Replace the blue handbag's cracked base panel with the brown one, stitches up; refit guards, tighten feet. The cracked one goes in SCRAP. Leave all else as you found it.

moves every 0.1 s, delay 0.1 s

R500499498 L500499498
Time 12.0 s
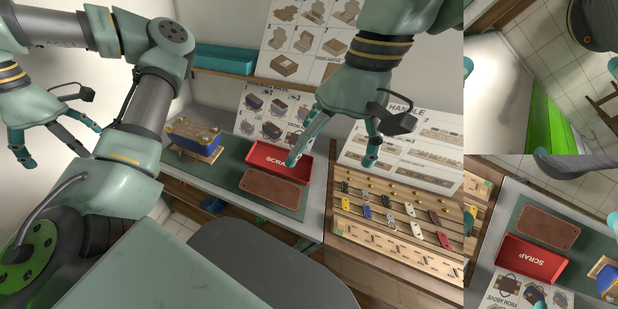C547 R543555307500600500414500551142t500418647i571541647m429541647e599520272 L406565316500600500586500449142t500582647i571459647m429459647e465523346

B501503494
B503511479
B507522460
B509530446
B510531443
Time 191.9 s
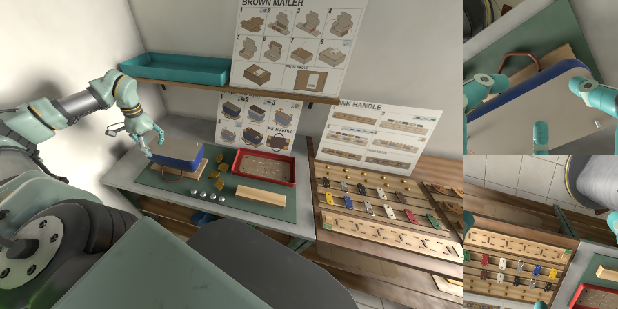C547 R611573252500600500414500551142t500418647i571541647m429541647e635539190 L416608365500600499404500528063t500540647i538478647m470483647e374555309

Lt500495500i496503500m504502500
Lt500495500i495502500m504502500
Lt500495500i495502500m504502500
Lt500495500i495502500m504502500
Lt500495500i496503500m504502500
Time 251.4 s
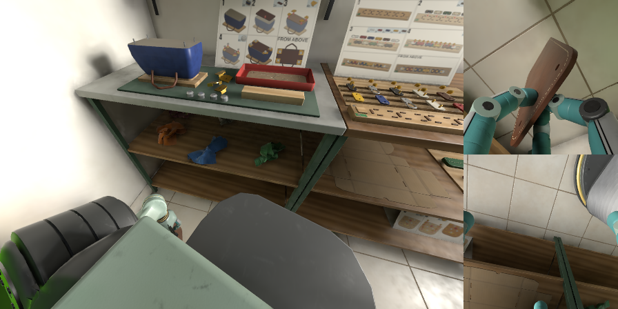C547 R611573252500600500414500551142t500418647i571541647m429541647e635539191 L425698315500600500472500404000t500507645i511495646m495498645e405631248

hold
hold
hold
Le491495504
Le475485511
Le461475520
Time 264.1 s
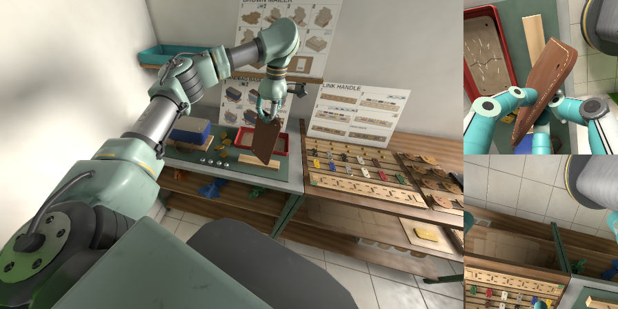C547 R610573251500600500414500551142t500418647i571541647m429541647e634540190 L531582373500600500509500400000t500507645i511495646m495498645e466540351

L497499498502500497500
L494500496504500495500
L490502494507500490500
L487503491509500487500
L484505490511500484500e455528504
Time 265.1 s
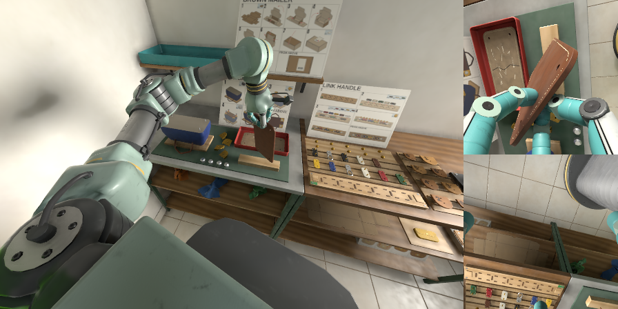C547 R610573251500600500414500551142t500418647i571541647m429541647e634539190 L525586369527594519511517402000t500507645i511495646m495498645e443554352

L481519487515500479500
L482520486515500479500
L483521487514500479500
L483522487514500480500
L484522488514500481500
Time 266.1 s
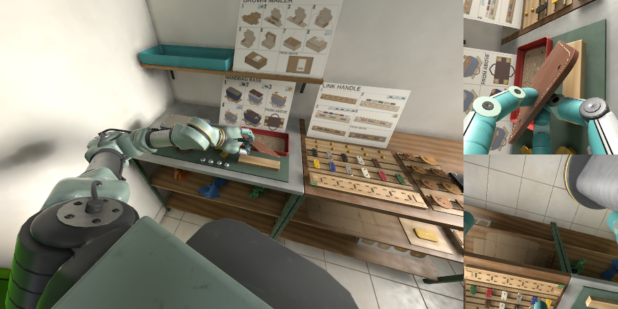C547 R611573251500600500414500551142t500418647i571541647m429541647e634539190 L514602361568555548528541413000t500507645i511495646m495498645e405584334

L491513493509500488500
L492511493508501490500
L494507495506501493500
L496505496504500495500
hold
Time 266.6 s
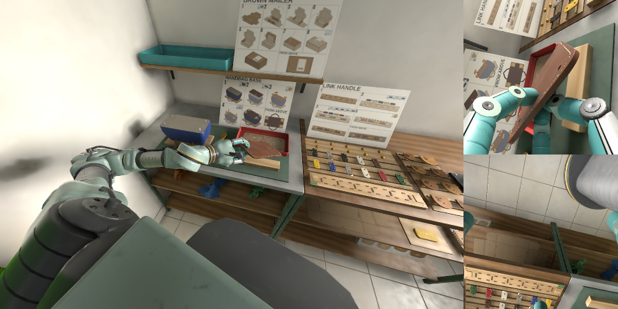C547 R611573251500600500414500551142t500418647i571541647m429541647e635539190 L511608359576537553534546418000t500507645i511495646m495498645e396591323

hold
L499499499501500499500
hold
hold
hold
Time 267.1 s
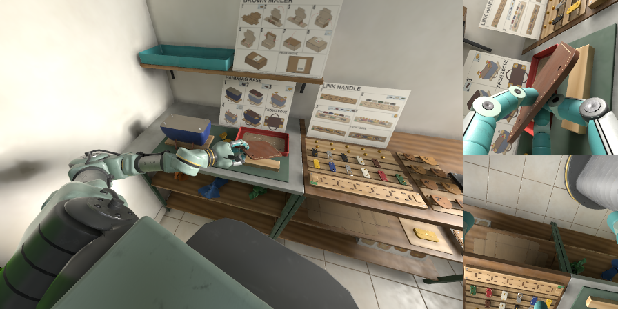C547 R611573251500600500414500551142t500418647i571541647m429541647e634539190 L510608358577534554536547419000t500507645i511495646m495498645e395592322

L500501500t500486492i478511485m519509486
L500504500t500487493i480510487m517509487
L500508499t500488493i481510487m516508488
L499511499t500489494i481510488m516508489
L499514499i482509488m515507489
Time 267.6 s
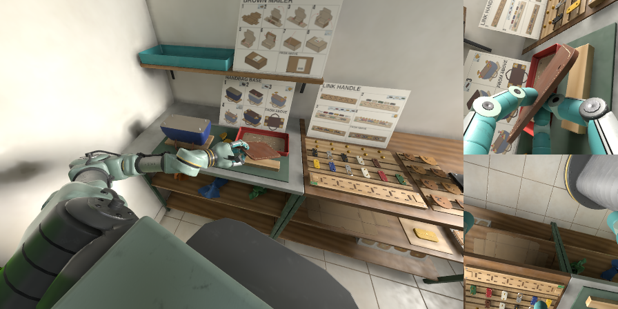C547 R611573251500600500414500551142t500418647i571541647m429541647e635539190 L511610358577534554536547419001t500507645i511495646m495498645e395593321

L499515499t500490494i482509489m515507490
L500515499
L500515499i483509489
L499515499t500490495
L499515499m514507491
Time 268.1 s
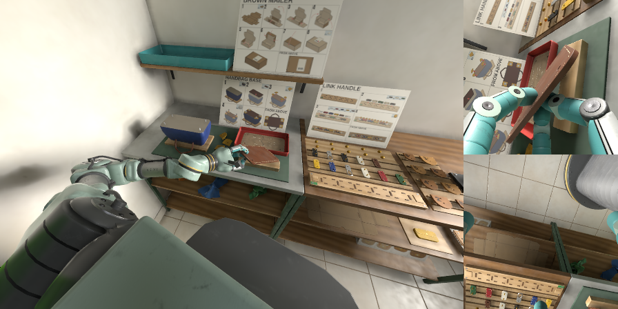C547 R611573251500600500414500551142t500418647i571541647m429541647e635539190 L511616359577534554536547419001t500507645i511494647m495498645e395596319

L499515499
L499516499
L500518499
L499519499
L499520499
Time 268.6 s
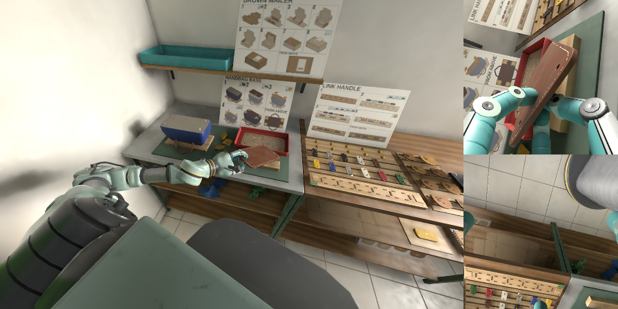C547 R611573251500600500414500551142t500418647i571541647m429541647e635539190 L511622358577534554536547419001t500507645i511494646m495498645e396600316

L499519499i484509490
L499519499
L499518499
L499518499
L500517499
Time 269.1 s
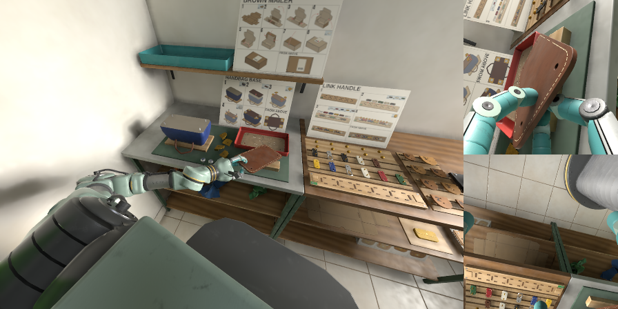C547 R611573251500600500414500551142t500418647i571541647m429541647e635539190 L510631358577534554536547419001t500508645i511494646m494498645e396606312

L499516500
L499515499
L499514500
L500512499
L499508499
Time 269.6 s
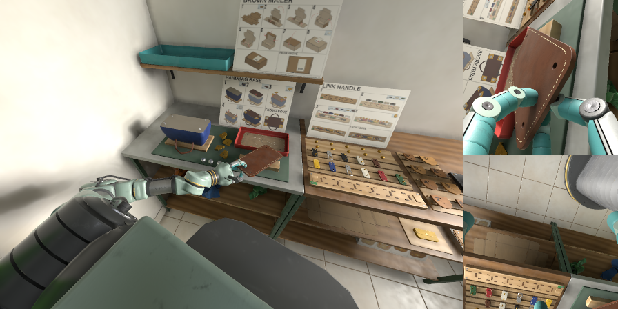C547 R611573251500600500414500551142t500418647i571541647m429541647e635539190 L510638358577533554536547419001t500508645i510494646m494499645e397610309

L500504499
hold
L500500499499500501500
hold
hold
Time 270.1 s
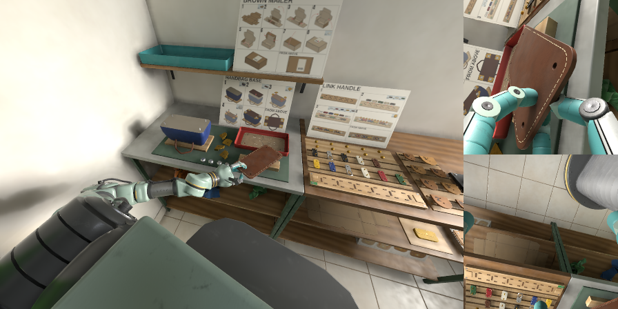C547 R611573251500600500414500551142t500418647i571541647m429541647e635539191 L511639358577533554536547420001t500508646i511494646m494499645e398610308

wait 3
L499498500
L498498500
L498497500
hold
hold
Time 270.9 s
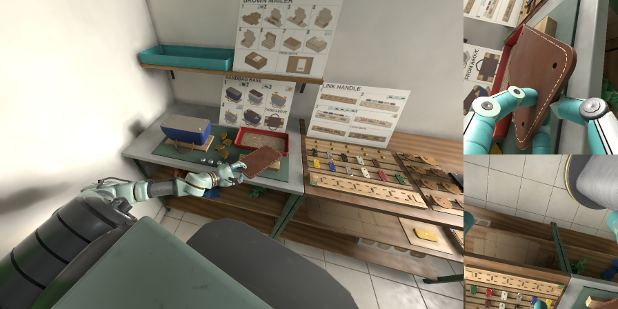C547 R611573251500600500414500551142t500418647i571541647m429541647e635539191 L510639359577534554536547419001t500508646i511494646m494498645e398610309

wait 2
L499500499t500491495i487508492m513505492
L499503499t500492496i488507494m511504494
L499505499t500493496i489506494m510504494
L500506499t500494497i490506495m509503495
L500506500
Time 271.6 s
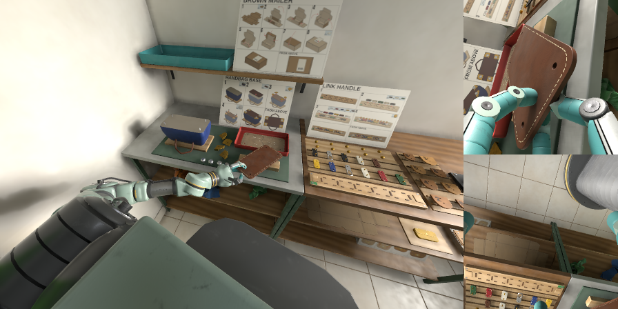C547 R611573251500600500414500551142t500418647i571541647m429541647e635539190 L510640359577534554536547419002t500508646i511494646m494498646e397610309

L499506500t500494497i491505495m508503495e502502500
L499506500t500495497i491505496e502501501
L499505499m507503496e501501500
L499505499e502502500
L499505499e502502500
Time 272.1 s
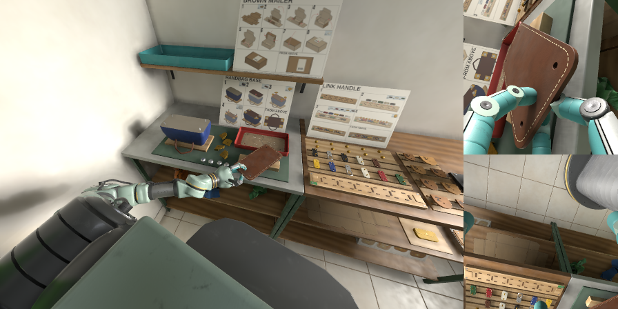C547 R611573251500600500414500551142t500418647i571541647m429541647e635539191 L510642359577534554536547420003t500509646i512494646m494498646e398611308

Le501501501
Li490504496
Lm507502496
hold
hold
Lt500497499i495502498m503501498
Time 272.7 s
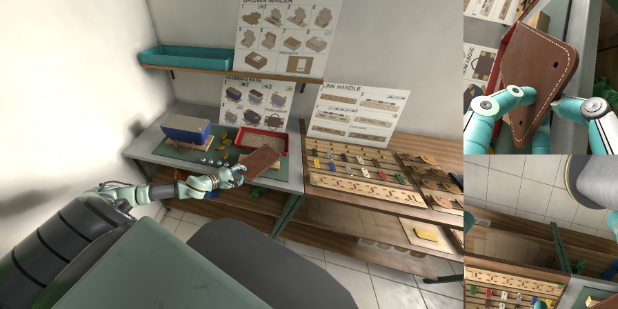C547 R611573251500600500414500551142t500418647i571541647m429541647e635539191 L510644359577534554536547420004t500510646i513494647m494498646e398612307

Lt500501500i499500500m500501500
L499499499500500500500t500502500i501499500m499499500
Lt500503500i502499500m498499500
Lt500503500i503498500m497498500
L500499500t500508500i506496500m490493500
Lt500513500i508495500m487492501
Lt500514500i504497500m490493501
Lt500510500m494496501
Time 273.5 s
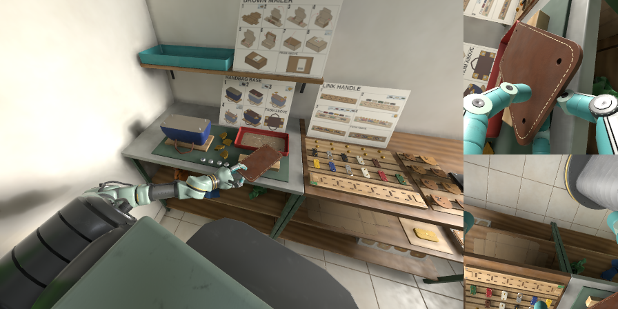C547 R611573251500600500414500551142t500418647i571541647m429541647e635539191 L510644359577534554536547420023t500519646i520490647m485493646e398612307

Lt500502500
L498498498t500497500m499499500
L496498497
L493498495
L490499493
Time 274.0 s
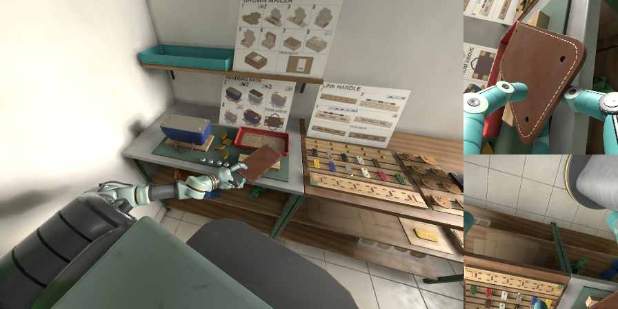C547 R611573251500600500414500551142t500418647i571541647m429541647e635539190 L510644358577534554536547420032t500525646i521488647m479488647e398612307

L487498491
L484498488
L481495486
L479493484
L479487485499500500500e480481494
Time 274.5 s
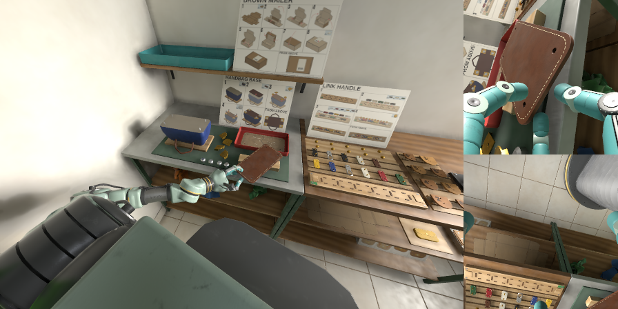C547 R611573251500600500414500551142t500418647i571541647m429541647e635539190 L504643354577534554536547420032t500525646i521488647m479488647e394610303

L480479486498500502500
L485469489497500504500
L490459493495500507500
L496452497494500509500t500508501i507495500m492495500
L501448500493500510500t500517501i515491500m485491500
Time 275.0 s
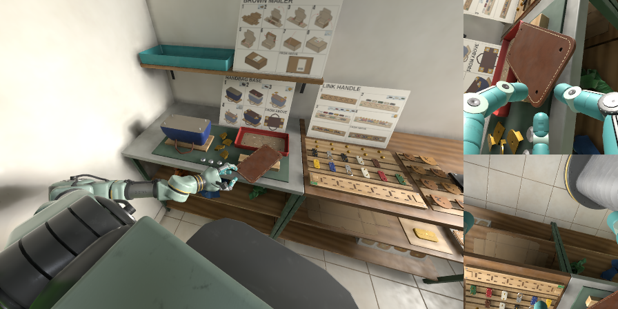C547 R611573251500600500414500551142t500418647i571541647m429541647e635539191 L498633350575539553534546418033t500525646i521488647m479488647e386600305

L504451502493500510500t500523500i521488500m479488500
L506457503493500510500t500526500i523487500m477486500
L505469502494500508500t500526499i524486499m476486499
L503481501t500523499i524486499m476486499
Lt500524500i524486499m476486499
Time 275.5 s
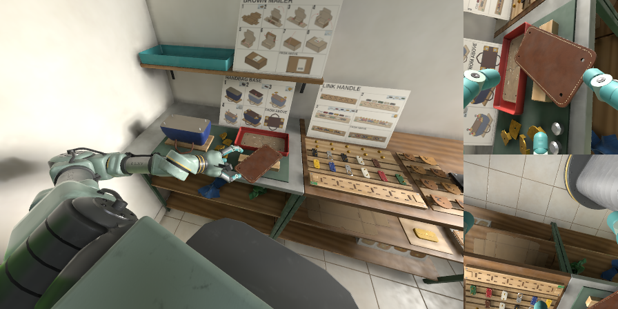C547 R611573251500600500414500551142t500418647i571541647m429541647e635539191 L500617351569553549528543414104t500561647i552470647m448470647e388586318

Lt500522497i520488496m480488496
Lm488493496
Lt500508497
hold
hold
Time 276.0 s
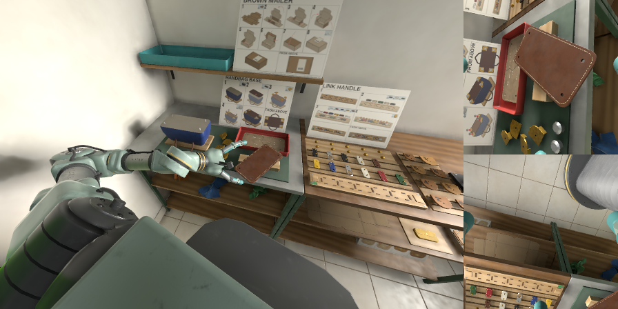C547 R611573251500600500414500551142t500418647i571541647m429541647e635539190 L500616351568555548528542414142t500588644i575456644m425456643e389585320

hold
Lt500499500
L500499499
L502501498499501500500
L505503497497501501500
L509505496495502502500e511505509
L514506494494502504500e518507515
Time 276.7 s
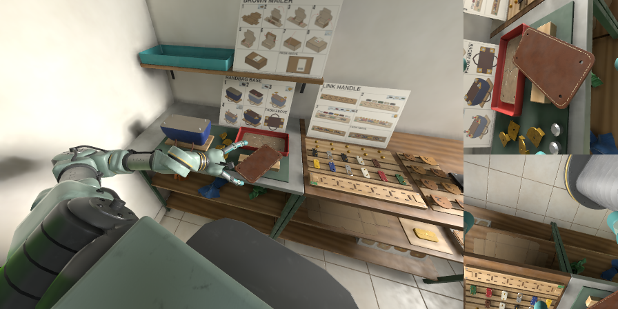C547 R611573251500600500414500551142t500418647i571541647m429541647e635539190 L501617351569556547527541413142t500588643i576456643m424456643e390586320

L518508491492504505500e522508518
L523509488491506506500e528510520
L526509484490508508500e532509523
L529508480490511509500e538506526
L531506475490513511500e543504529
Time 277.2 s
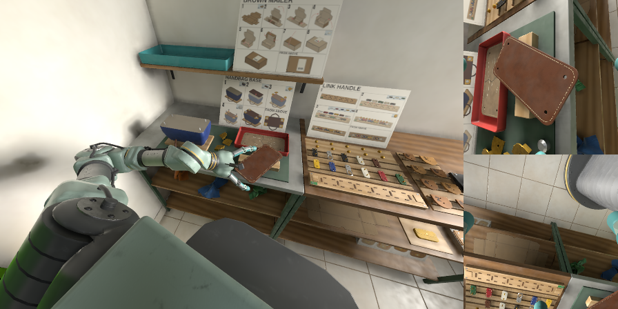C547 R611573251500600500414500551142t500418647i571541647m429541647e635539190 L509621347567565536518532407142t500588643i576456643m424456643e398589326

L531504471491516513500e547497532
L531501468492519516500e552493534
L528497466493522518500e555485535
L524494465495524519500e556478534
L518491466497526520500e557472531
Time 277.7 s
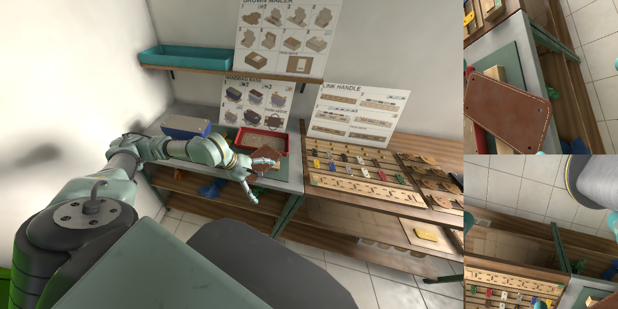C547 R611573251500600500414500551142t500418647i571541647m429541647e634539190 L521623335558581513490522403142t500588643i576456643m424456643e416588338

L512488468499527521500e556467528
L506486471501527522500e555461525
L500484475502525523500
L496483480504524522500
L492482484504522522500
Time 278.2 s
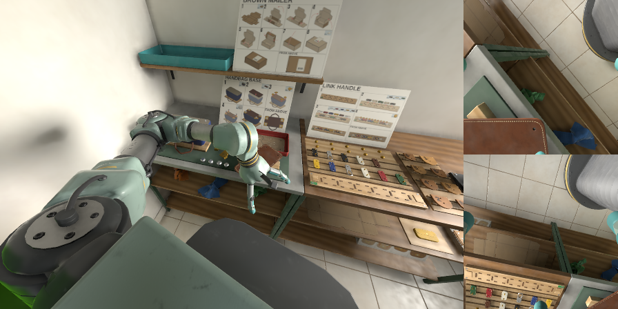C547 R611573251500600500414500551142t500418647i571541647m429541647e634539190 L524619322533594497452514413142t500588643i576456643m424456643e438575349

L491482488505520520500
L489482492505517518500
L490483495505514516500
L490485497504511513500
L492488498503508510500
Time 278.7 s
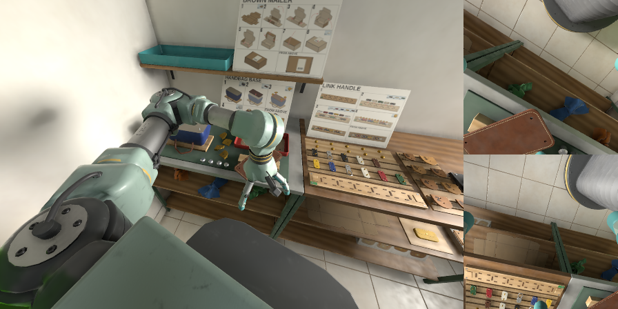C547 R611573251500600500414500551142t500418647i571541647m429541647e634539190 L519612319506600499428503430142t500588643i576456643m424456643e454557353

L494492498502505506500
L496495499501503503500
hold
hold
hold
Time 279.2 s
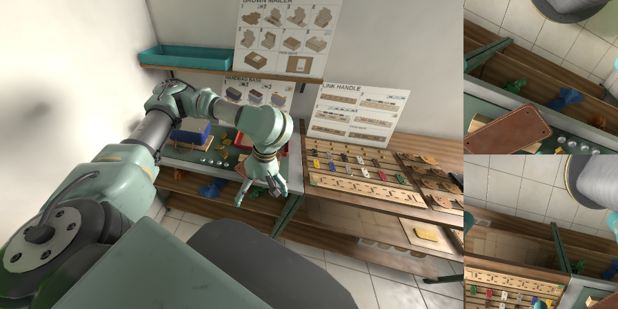C547 R611573251500600500414500551142t500418647i571541647m429541647e634539190 L518610318500600500425500434142t500588643i576456643m424456643e457553353

hold
B505502500
B515507501
B527512501
B538517502
B546520502
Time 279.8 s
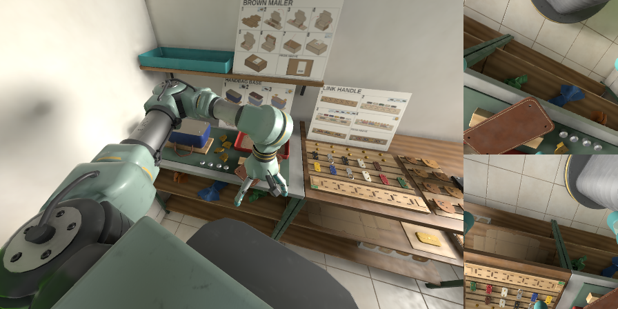C546 R611573253500600501414500551142t500418647i571541647m429541647e634539191 L518610320500600501425501434142t500588643i576456643m424456643e457553354

B552522503
B553523502
B551522502
B546520502
B539516502
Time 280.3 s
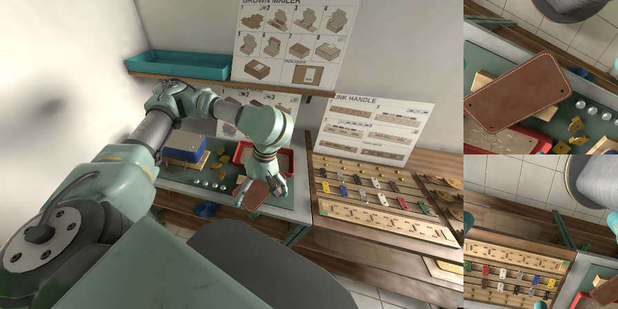C547 R610573251500600500414500551142t500418647i571541647m429541647e633539187 L518610318500600500425500434142t500588643i576456643m424456643e456553349

B529513502
B517507501
hold
hold
hold
